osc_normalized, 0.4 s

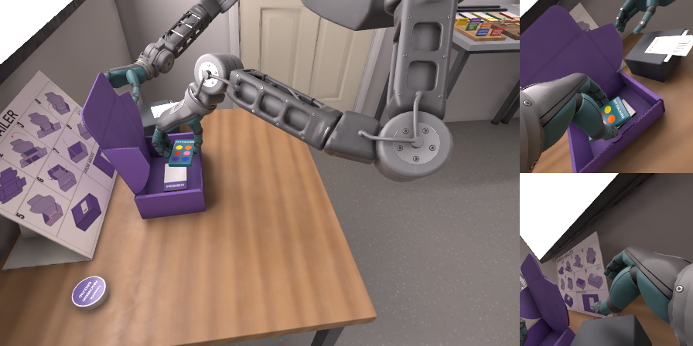R 602 -80 852, 18 93 -33, 96 -9 25, 59, tips 15 10 125, 21 84 126, 4 84 126, -12 85 122. L 473 146 826, 0 -1 -100, -93 37 0, 46, tips 15 -15 124, 20 -76 125, 4 -76 125, -13 -76 121. Base. Camera 501 725 1275, -26 -67 -69, -94 34 2

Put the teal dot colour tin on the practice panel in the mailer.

[0.000, 0.000, 0.000, 0.000, 0.000, 0.000, -0.24, 0.000, 0.000, 0.000, 0.000, 0.000, 0.000, 0.000, 0.000, 0.000, 0.000, 0.000, 0.000, 0.090, -0.023, -0.010, -0.002, -0.008, 0.286, 0.35, 0.000, 0.000, 0.000, 0.000, 0.000, 0.000, 0.000, 0.000, 0.000, 0.000, 0.000, 0.000, 0.000, 0.000, 0.000]
